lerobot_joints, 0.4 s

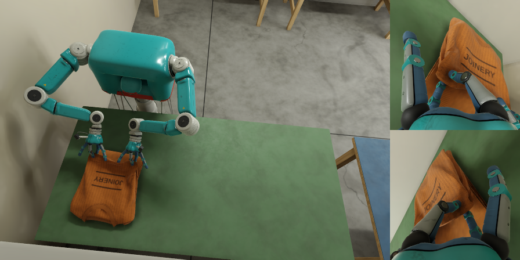R joints 79 42 -97 120 -164 84 118, 506 -133 110, 83 0 -56, -55 11 -83, 1, tips 0 7 118, 75 0 122, 0 21 120, -76 0 122. L joints 81 35 -96 114 -162 85 106, 514 87 114, 84 -1 -54, 54 -11 84, 1, tips 0 -8 119, 83 0 119, 0 -23 121, -76 0 121. Torso joints 444. Base. Camera 906 446 1353, -47 -4 -88, -16 99 3
{"right_j1.pos": 79.0, "right_j2.pos": 42.5, "right_j3.pos": -96.8, "right_j4.pos": 120.1, "right_j5.pos": -163.8, "right_j6.pos": 83.8, "right_j7.pos": 118.4, "right_grip.pos": 1, "right_thumb_x.pos": 0.0, "right_thumb_y.pos": 7.1, "right_thumb_z.pos": 118.5, "right_index_x.pos": 74.8, "right_index_y.pos": 0.0, "right_index_z.pos": 122.2, "right_middle_x.pos": 0.0, "right_middle_y.pos": 21.2, "right_middle_z.pos": 120.4, "right_ring_x.pos": -75.5, "right_ring_y.pos": 0.0, "right_ring_z.pos": 121.9, "left_j1.pos": 81.3, "left_j2.pos": 34.7, "left_j3.pos": -96.2, "left_j4.pos": 114.3, "left_j5.pos": -161.6, "left_j6.pos": 85.3, "left_j7.pos": 106.3, "left_grip.pos": 1, "left_thumb_x.pos": 0.0, "left_thumb_y.pos": -7.8, "left_thumb_z.pos": 118.8, "left_index_x.pos": 83.1, "left_index_y.pos": 0.0, "left_index_z.pos": 118.8, "left_middle_x.pos": 0.0, "left_middle_y.pos": -22.5, "left_middle_z.pos": 120.8, "left_ring_x.pos": -76.0, "left_ring_y.pos": 0.0, "left_ring_z.pos": 121.5, "t1.pos": 444.0, "forward.pos": 0.0, "left.pos": 0.0, "turn_left.pos": 0.0}

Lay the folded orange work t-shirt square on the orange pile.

{"right_j1.pos": 84.2, "right_j2.pos": 39.6, "right_j3.pos": -106.5, "right_j4.pos": 121.1, "right_j5.pos": -163.6, "right_j6.pos": 83.6, "right_j7.pos": 128.1, "right_grip.pos": 0, "right_thumb_x.pos": 0.0, "right_thumb_y.pos": 29.5, "right_thumb_z.pos": 95.8, "right_index_x.pos": 74.8, "right_index_y.pos": 0.0, "right_index_z.pos": 122.3, "right_middle_x.pos": 0.0, "right_middle_y.pos": -15.2, "right_middle_z.pos": 93.9, "right_ring_x.pos": -76.0, "right_ring_y.pos": 0.0, "right_ring_z.pos": 121.8, "left_j1.pos": 79.5, "left_j2.pos": 33.3, "left_j3.pos": -98.3, "left_j4.pos": 115.4, "left_j5.pos": -163.9, "left_j6.pos": 87.1, "left_j7.pos": 108.7, "left_grip.pos": 0, "left_thumb_x.pos": 0.0, "left_thumb_y.pos": -30.7, "left_thumb_z.pos": 95.6, "left_index_x.pos": 85.4, "left_index_y.pos": 0.0, "left_index_z.pos": 116.7, "left_middle_x.pos": 0.0, "left_middle_y.pos": 14.7, "left_middle_z.pos": 93.2, "left_ring_x.pos": -76.4, "left_ring_y.pos": 0.0, "left_ring_z.pos": 121.7, "t1.pos": 444.4, "forward.pos": -0.1, "left.pos": 0.0, "turn_left.pos": 0.0}
